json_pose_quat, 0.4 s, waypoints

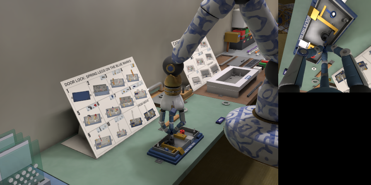R 408 151 881, 1 0 -100, 99 -13 1, 10, tips 0 -13 147, 11 6 147, -12 7 147. Base. Camera 71 1113 1426, 41 -84 -36, -90 -43 -2
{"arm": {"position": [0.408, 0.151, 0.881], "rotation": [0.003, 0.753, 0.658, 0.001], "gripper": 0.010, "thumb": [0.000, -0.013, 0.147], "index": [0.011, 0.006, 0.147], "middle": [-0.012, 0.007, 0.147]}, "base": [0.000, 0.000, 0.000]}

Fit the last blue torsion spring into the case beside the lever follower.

{"arm": {"position": [0.407, 0.149, 0.879], "rotation": [0.003, 0.756, 0.655, 0.000], "gripper": 0.000, "thumb": [0.000, -0.008, 0.144], "index": [0.005, 0.003, 0.143], "middle": [-0.006, 0.003, 0.144]}}
